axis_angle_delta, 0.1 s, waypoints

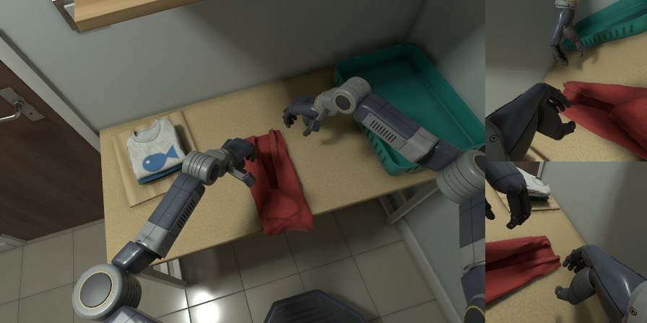R 669 -104 917, -4 6 -100, 83 56 0, 43, tips 15 18 124, 21 76 126, 4 76 126, -13 76 121, -27 79 109. L 599 76 907, 1 -12 -99, -73 68 -9, 29, tips 15 -25 124, 21 -69 125, 4 -69 125, -13 -70 122, -27 -71 110. Base. Camera 204 126 1687, 46 -4 -88, -26 -96 -9

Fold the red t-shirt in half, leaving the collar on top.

right position: 1.4 1.2 -1.0; rotation: 0.32 0.35 -0.88 1.7; gripper: 4.5; thumb: 0.0 -0.1 0.0; index: 0.0 -0.1 0.0; middle: 0.0 0.0 0.0; ring: 0.0 0.0 0.0; little: 0.0 0.1 0.0
left position: 5.5 -0.6 -0.5; rotation: 0.10 0.36 0.93 8.5; gripper: 3.8; thumb: 0.0 0.5 0.0; index: 0.0 -0.5 0.0; middle: 0.0 -0.5 0.0; ring: 0.0 -0.4 0.0; little: 0.0 -0.5 0.0
base: 0.0 0.0 0.0
